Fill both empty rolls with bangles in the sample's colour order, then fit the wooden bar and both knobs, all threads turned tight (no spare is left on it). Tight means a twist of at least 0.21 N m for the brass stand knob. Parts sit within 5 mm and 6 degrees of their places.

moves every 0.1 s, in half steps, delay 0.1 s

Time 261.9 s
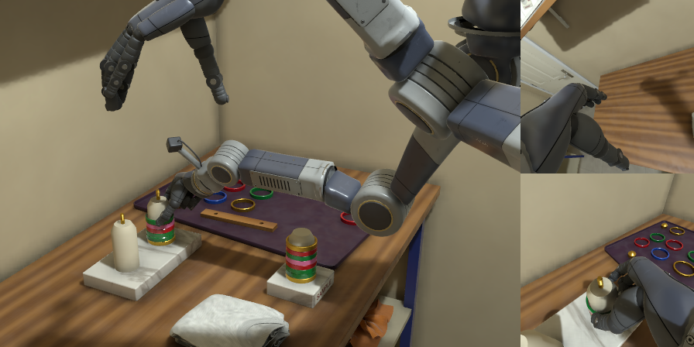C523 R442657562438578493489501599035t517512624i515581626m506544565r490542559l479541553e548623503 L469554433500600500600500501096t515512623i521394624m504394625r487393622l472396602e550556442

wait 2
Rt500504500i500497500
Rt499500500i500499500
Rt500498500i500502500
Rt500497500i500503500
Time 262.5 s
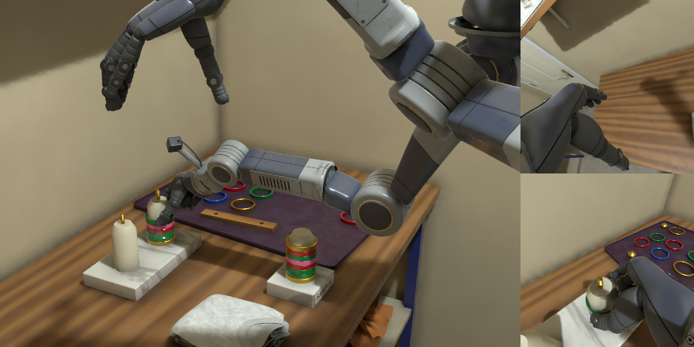C523 R442657562438578493489500599037t517511625i515581626m506544565r490542559l479541553e548623503 L469554433500600500600500501096t515512623i521394624m504394625r487393622l472396602e550556442

Rt500496500i500504500
Rt500496500i500505500m500500502r500500502l500500502
Rt499497500i500503500m500499505r500499504l500499504
Rt498499500m500500506r500499505
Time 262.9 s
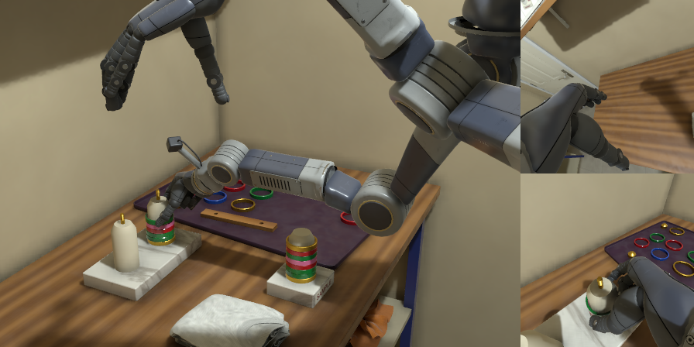C523 R442657562438578493489500599043t517507625i515586626m506544566r490542560l478541554e548623503 L470554433500600500600500501096t515512623i521394624m504394625r487393622l472396602e550556442

R512494498m500500506r500499504l500499504
R528486500r500499503
R553480505500502500500r500500502
R580478512500504500500m500500501l501500501
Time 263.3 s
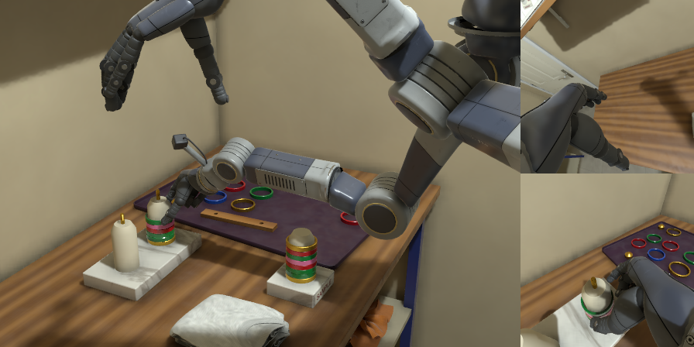C523 R446655562438578493489500599044t515506625i515587626m506544573r490540565l478539559e550624503 L469554433500600500600500501096t515512623i521394624m504394625r487393622l472396602e550556442

R596484524500506500500r500500501
R601496533500508500500e552520483
R600504541500512500500
R598508544500512500500
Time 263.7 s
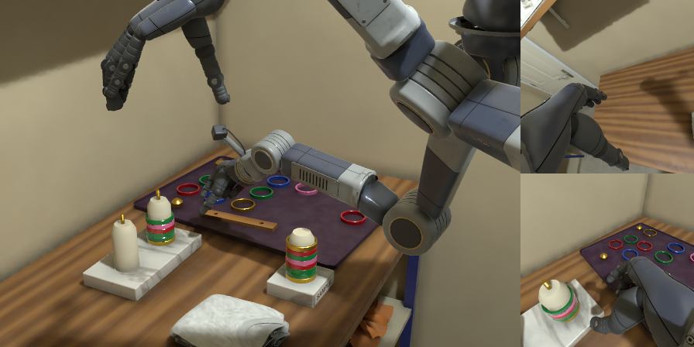C523 R467653569438578497495500600044t515506625i515587626m506543574r490540566l479539559e562629498 L470554433500600500600500501096t515512623i521394624m504394625r487393622l472396602e550556442

R600510543500512500500
R602510541500512500500
R602508537500512500500
R605508533500512500500
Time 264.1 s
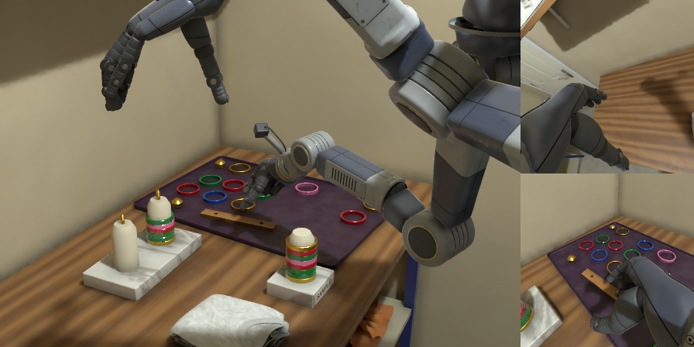C523 R489656579438578503505500600044t515506625i515587626m506543574r490540566l479539559e570632492 L469554433500600500600500501096t515512623i521394624m504394625r487393622l472396602e550556442

R607508528500512500500
R608508524500512500500
R608510520500512500500
R607510516500514500500
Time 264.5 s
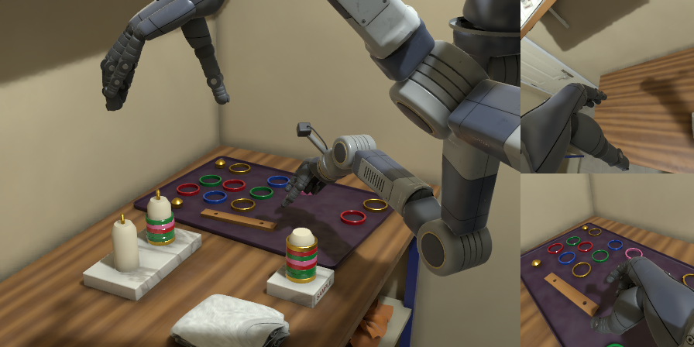C523 R513658585438578508514501599044t515506625i515587626m506543574r490540566l479539559e574633486 L470554433500600500600500501096t515512623i521394624m504394625r487393622l472396602e550556442

R608508512500514500500
R610508510500512500500
R610510510500512498500
R610508508500512500500
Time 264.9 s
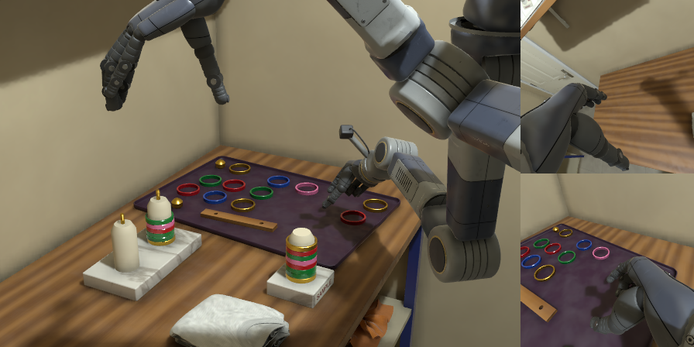C523 R537660589440578514524501597044t515506625i515587626m506543574r490540566l479539559e576634480 L470554433500600500600500501096t515512623i521394624m504394625r487393622l472396602e549556442

R603508505500512500500
R595508504500510500500
R569506501500508500500
R530502500
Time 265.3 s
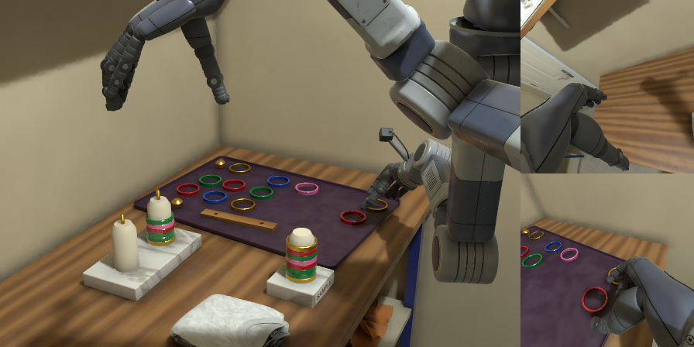C523 R559662590441578519532501595044t515506625i515587626m506543574r490540566l479539559e576634478 L470554433500600500600500501096t515512623i521394624m504394625r487393622l472396602e549556442

R506500499
hold
hold
R502498498
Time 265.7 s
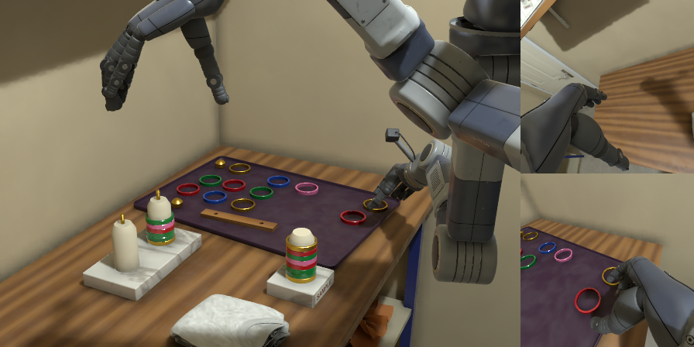C523 R560663591441579520533501595044t515506625i515587626m506543574r490540566l479539559e576634478 L469554433500600500600500501096t515512623i521394624m504394625r487393622l472396602e549556442

R500502500
R483522510
R464542521502498498500
R463548523
R468546518
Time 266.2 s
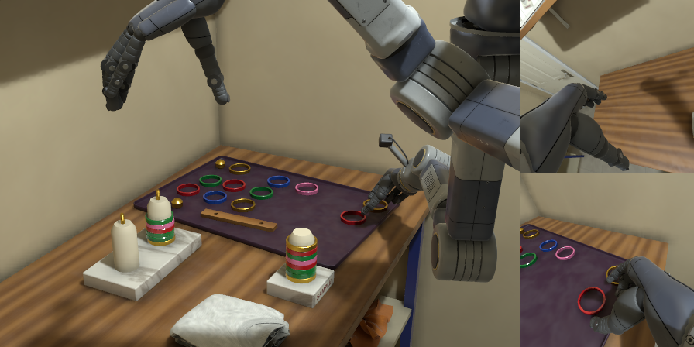C523 R556668593442579520532500595044t515506625i515587626m506543574r490540566l479539559e576634480 L470554433500600500600500501096t515512623i521394624m504394625r487393622l472396602e549556442

R479536511
R490524503
R498512498
R500502498
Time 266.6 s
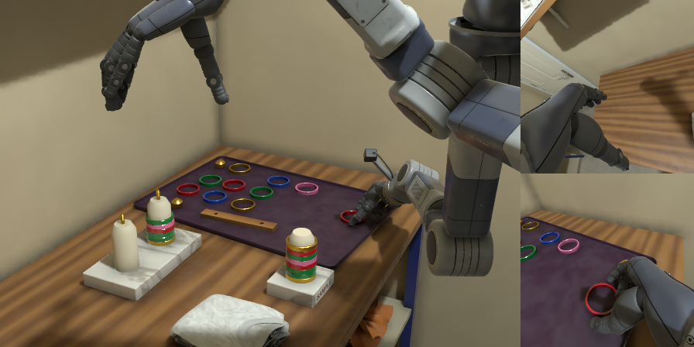C523 R551676596442579520532500595044t515506625i515587626m506543574r490540566l479539559e575634483 L469554433500600500600500501096t515512623i521394624m504394625r487393622l472396602e549556442

hold
Rt499503500i500498500
Rt499511500i500490500
Ri500489500
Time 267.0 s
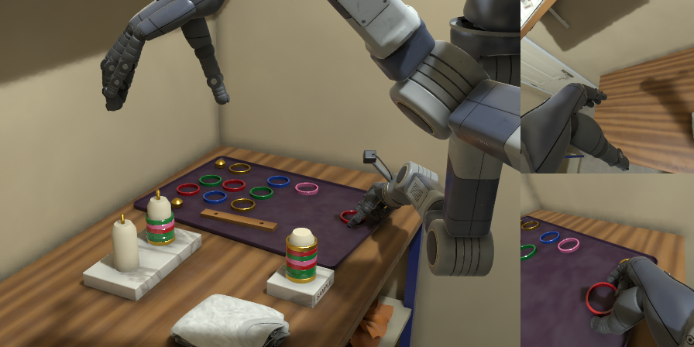C523 R551677596442579520532500595043t515507625i515586626m506543574r490540566l479539559e575634483 L470554433500600500600500501096t515512623i521394624m504394625r487393622l472396602e549556442

Rt499510500i500490500
Rt500501500i501499500
Rt500504499i501496499m500500497r500500497l500500498
hold
Rt499506499i500493499m500500497r500500497l500500497
Rt499507500m500500497r500500497
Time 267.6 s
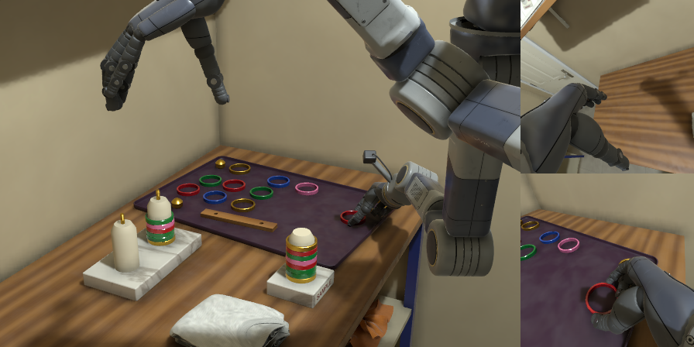C523 R551677596442579520532500595036t516511624i515581625m506544571r490540563l479539558e575634483 L470554433500600500600500501096t515512623i521394624m504394625r487393622l472396602e549556442

Rt499508500i500493500m500500497r500500497l500500498
Rm500500497r500500497l500501498
hold
R502498498m500501497r500501498l500501498
R502494500
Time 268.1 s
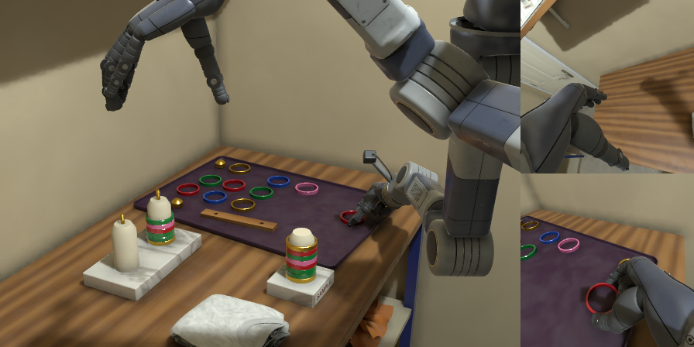C523 R551677596442579520532500595035t516512625i515581625m506544567r490540560l478540554e575634483 L470554433500600500600500501096t515512623i521394624m504394625r487393622l472396602e549556442

R502490500
R500482498
R493474495
R485468492
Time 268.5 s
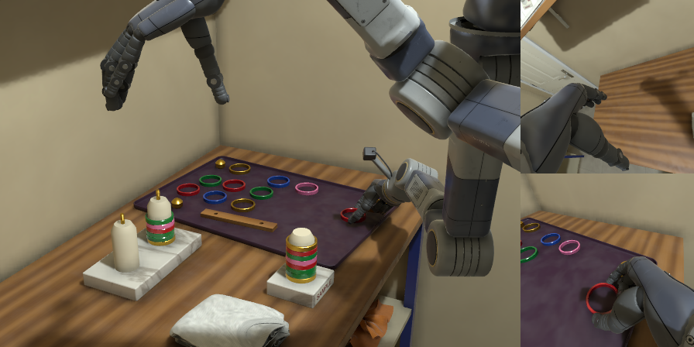C523 R550674596442579520532500595036t515512624i515581625m506545565r491541559l478541553e575634483 L470554433500600500600500501096t515512623i521394624m504394625r487393622l472396602e549556442

R462462485500494500500
R436458476500490500500
R417458468500488500500
R407462466500488500500
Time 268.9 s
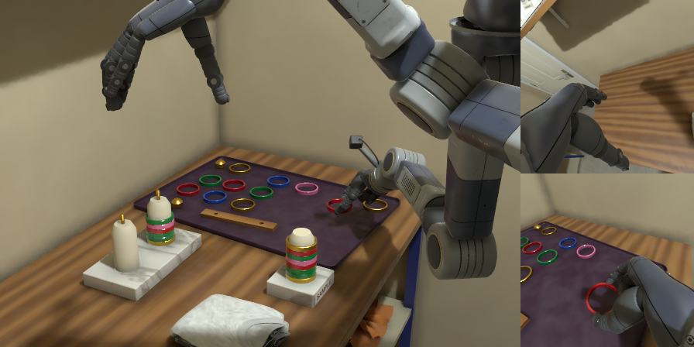C523 R539666592441579517527500596036t515512624i515581625m506545565r491541559l478541553e576634481 L470554433500600500600500501096t515512623i521394624m504394625r487393622l472396602e549556442

R403464466500486502500
R403462466500486502500e504500514
R405462464500486500500
R407464466500488500500
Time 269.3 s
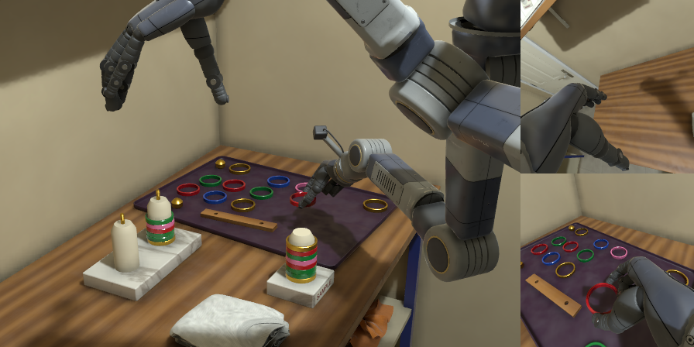C523 R517658585440579511518500598036t515512624i515581625m506545565r491541559l478541553e576634482 L469554433500600500600500501096t515512623i521394624m504394625r487393622l472396602e549556442

R403464464500486502500
R403464464500486502500
R403464464500486500500
R405464464500486500500t502507499r499501499
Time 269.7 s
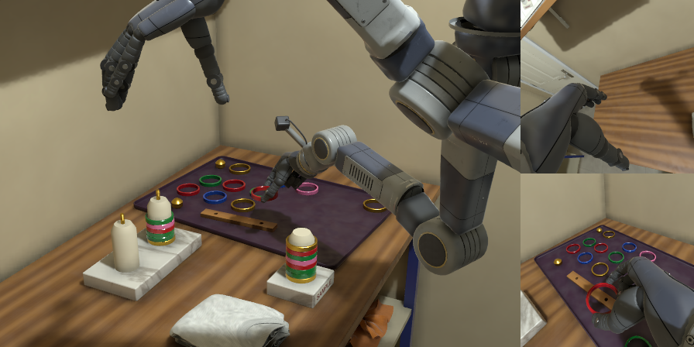C523 R495651577439579505507500600036t515512624i515581625m506545565r491541559l478541553e573633487 L470554433500600500600500501096t515512623i521394624m504394625r487393622l472396602e550556442

R405464464500488500500
R405462464500488500500
R405462466500486502500
R407464466500486502500e453478544
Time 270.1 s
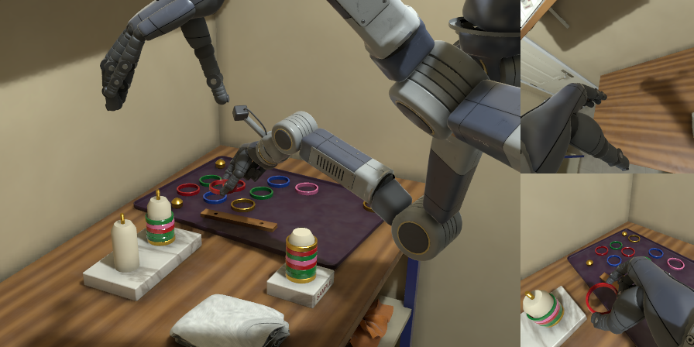C523 R474643569439579499498500600035t516512624i515581625m506545565r490542558l478541553e565631496 L470554433500600500600500501096t515512623i521394624m504394625r487393622l472396602e550556442

R413466467500488500500
R428470471500490500500t499507500
R459480481
R489492493
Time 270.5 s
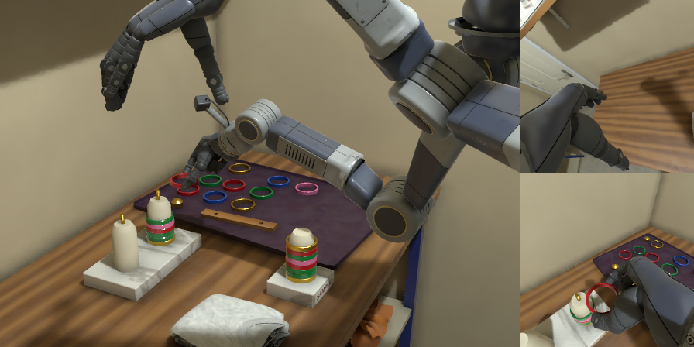C523 R455637563439579493489500599036t516512624i515581625m506545565r490542558l478541553e555626503 L469554433500600500600500501096t515512623i521394624m504394625r487393622l472396602e550556442

hold
hold
hold
hold
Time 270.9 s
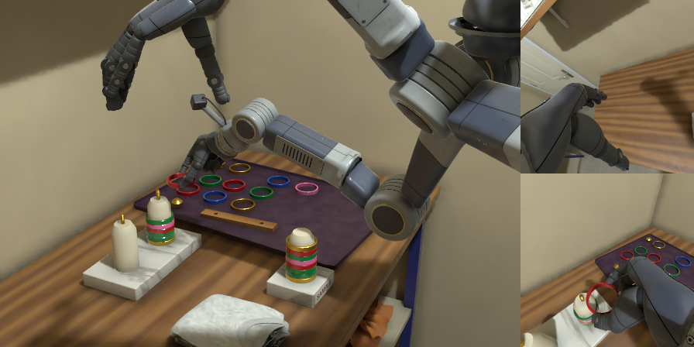C523 R455636563439579493489500599036t515512624i515581625m506545565r490542558l478541553e554626504 L470554433500600500600500501096t515512623i521394624m504394625r487393622l472396602e550556442

R469504494
R438512492
R440528492
R463544495
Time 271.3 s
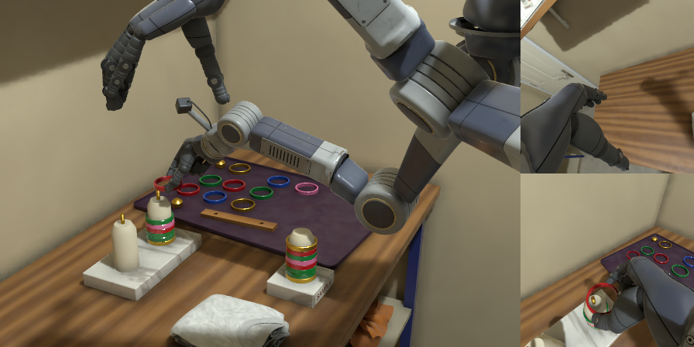C523 R446639562439579493489500599036t515512624i515581625m506545565r490542558l478541553e550623505 L470554433500600500600500501096t515512623i521394624m504394625r487393622l472396602e550556442

R485550496
R498550498
R504546498
R504538498
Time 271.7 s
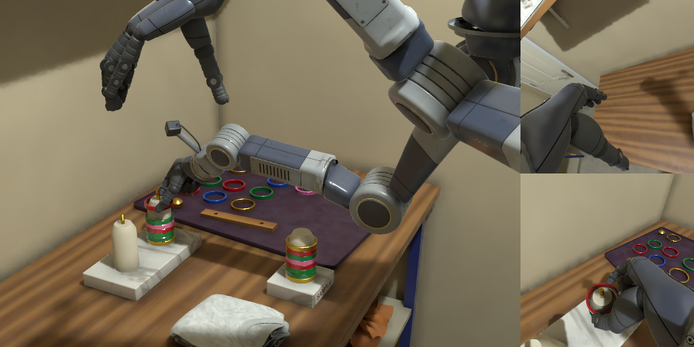C523 R443650562439579493489500599036t515512624i515581625m506545565r490542558l478541553e548623505 L470554433500600500600500501096t515512623i521394624m504394625r487393622l472396602e550556442

R502520498
hold
hold
hold
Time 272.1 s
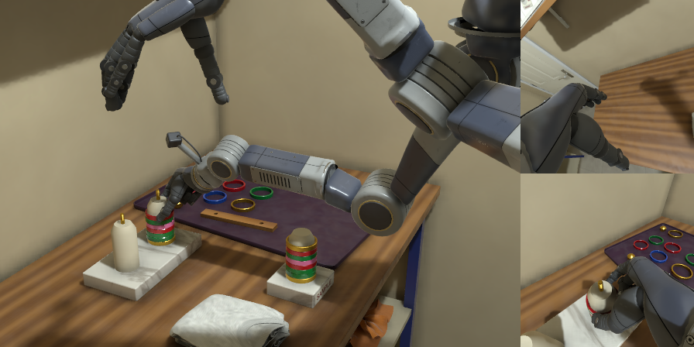C523 R443655562439579493489500599036t515512624i515581625m506545565r490542558l478541553e548623504 L469554433500600500600500501096t515512623i521394624m504394625r487393622l472396602e550556442

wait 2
R502498498t500504500i500496500
Rt501500500i500499500
Rt500498500i500502500
Rt500497500i500503500
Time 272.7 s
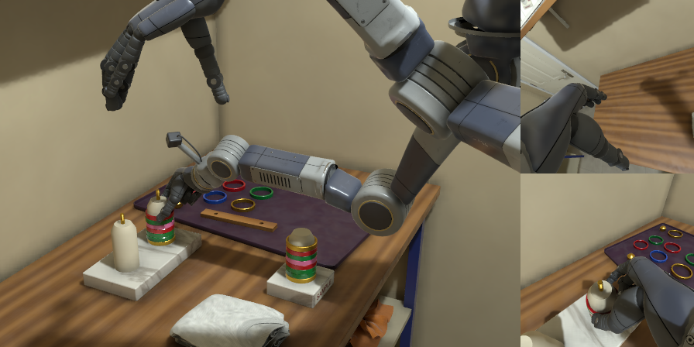C523 R443655562439579493489500599036t515512624i515581626m506545565r490542558l478541553e548623504 L470554433500600500600500501096t515512623i521394624m504394625r487393622l472396602e550556442

Rt500496500i500504500
Rt500496500i500504500m500499502r500500502l500500501
Rm500499505r500499505l501498503
Rm500500506r500500504
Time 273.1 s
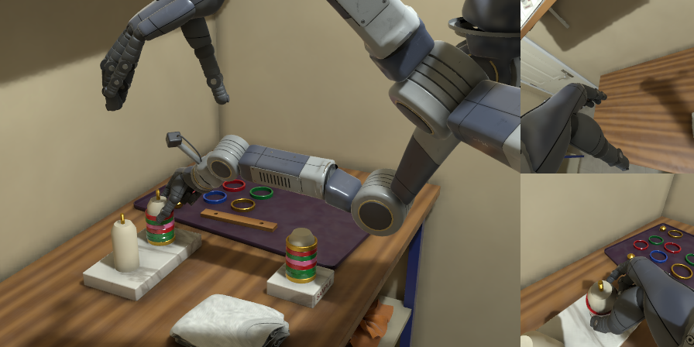C523 R443654562439579493489500599043t515507624i515586626m506544566r490542559l478541554e548623504 L470554433500600500600500501096t515512623i521394624m504394625r487393622l472396602e550556442

R510492499m500500506r500500503l500500502
R524480501m500500504r500500502l500500502
R543462503r500500502e526510501
R559440504500504500500m500500501r500500502l501499502e532512500
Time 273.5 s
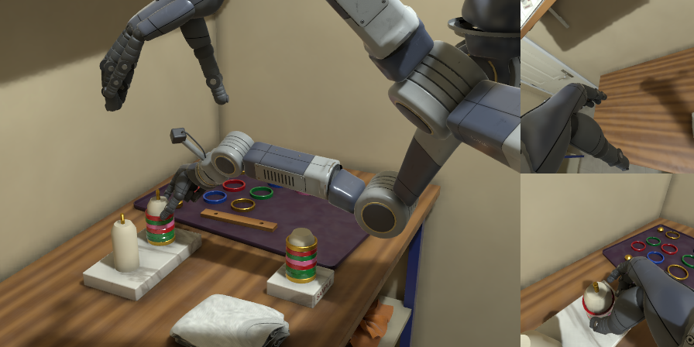C523 R446652562439579493489500599044t516506624i515587626m506544573r490541563l478539557e550624504 L469554433500600500600500501096t515512623i521394624m504394625r487393622l472396602e550556442

R572438513500508500500m500500501r500500502
R586456527500512500500l500500502
R594480538500516500500r500499501
R595502546500516500500r500499501
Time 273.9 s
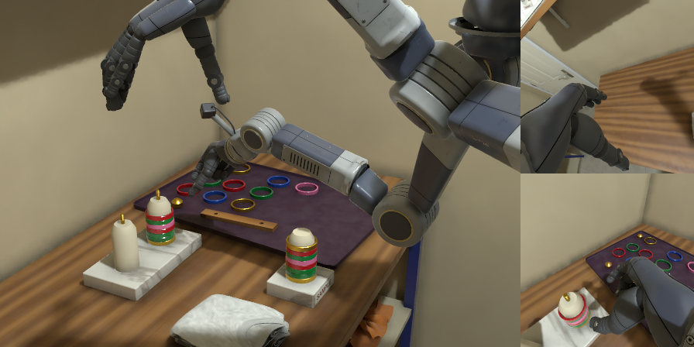C523 R463641567438579498497500600044t516506624i515587626m506544574r490541565l478539559e558627502 L470554433500600500600500501096t515512623i521394624m504394625r487393622l472396602e550556442

R595514550500516498500
R594518552500516500500
R593518550500516500500
R597516548500516500500
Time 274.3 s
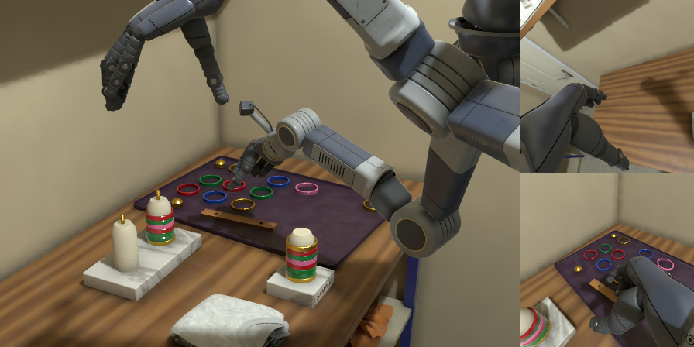C523 R483644579439579506509500600044t516506624i515587626m506544574r490540566l478539560e565630497 L470554433500600500600500501096t515512623i521394624m504394625r487393622l472396602e550556442

R598518544500516500500
R600518539500516500500
R599518535502516500500
R601518531502518500500
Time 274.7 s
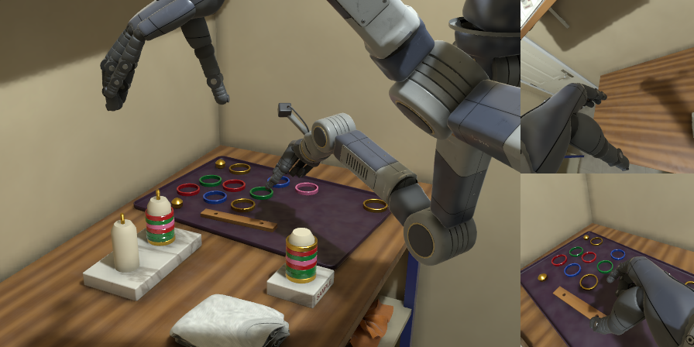C523 R505648589440579513521500598044t516506624i515587626m506544574r490540566l478539560e570632493 L470554433500600500600500501096t515512623i521394624m504394625r487393622l472396602e550556442

R603518529500518500500
R604518525500516500500
R604518523500516500500
R606518521500516500500
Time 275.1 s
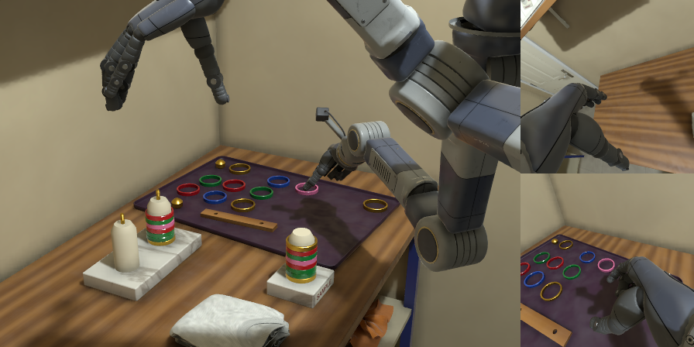C523 R528653596442579521533500594044t516506624i515587626m506544574r490540566l478539560e573633488 L470554433500600500600500501096t515512623i521394624m504394625r487393622l472396602e549556442

R606518521500516500500e513500494
R605518519500516500500
R607518516500516500500
R607518514500518500500
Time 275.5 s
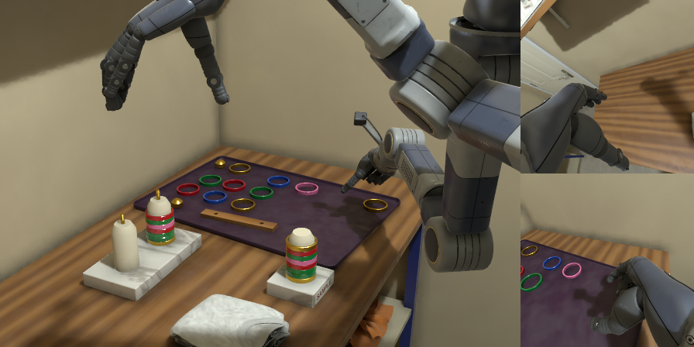C523 R551657601445579527545500589044t516506624i515587626m506544574r490540566l478539560e576633486 L470554433500600500600500501096t515512623i521394624m504394625r487393622l472396602e549556442

R601516513500516500500
R592514510500514500500
R567510505502510500500
R531504502
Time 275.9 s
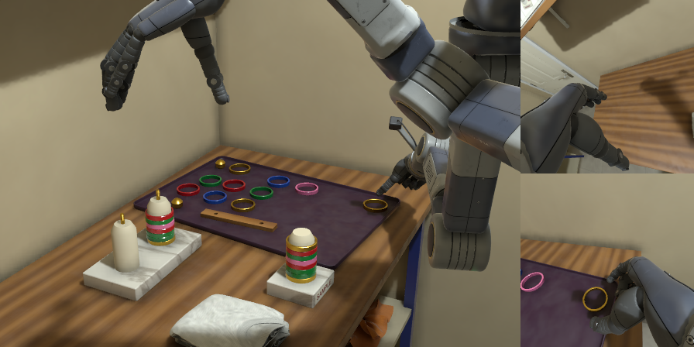C523 R572661604448579534554500584044t516506624i515587626m506544574r490540566l478539560e576633487 L470554433500600500600500501096t515512623i521394624m504394625r487393622l472396602e549556442

R508500499500502498500
hold
hold
hold
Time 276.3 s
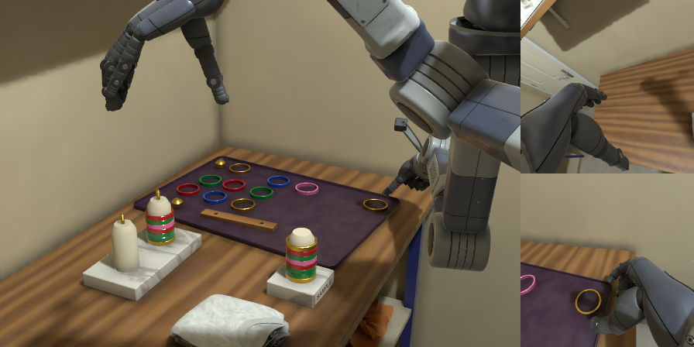C523 R574662604449579534556500583044t516506624i515587626m506544574r490540566l478539560e576633487 L469554433500600500600500501096t515512623i521394624m504394625r487393622l472396602e549556442

R486524514
R472550530
R470556532500500502500
R475550525
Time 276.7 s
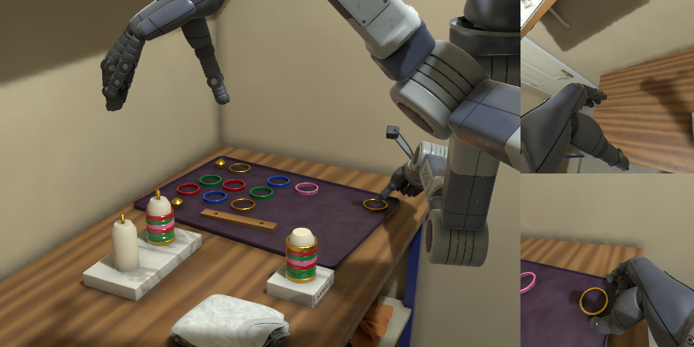C523 R569669608449579534555500583044t516506624i515587626m506544574r490540566l478539560e576633490 L470554433500600500600500501096t515512623i521394624m504394625r487393622l472396602e549556442

R484538516
R491524507
R498512500
hold
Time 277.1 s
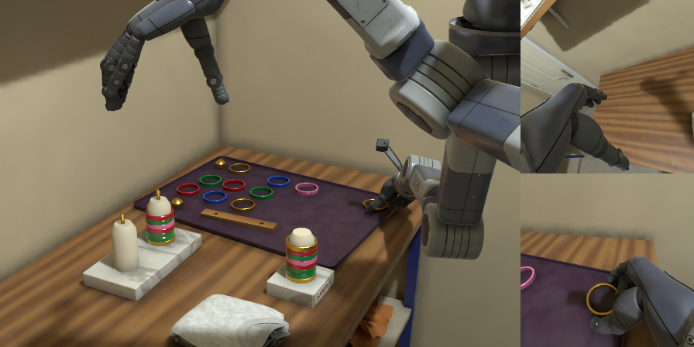C523 R566677612449579534555500583044t516506624i515587626m506544574r490540566l478539560e575632494 L470554433500600500600500501096t515512623i521394624m504394625r487393622l472396602e549556442

Ri500501500
Rt499504500i500497500
Rt499511500i500489500
Rt499511500
Rt499510500i500491500
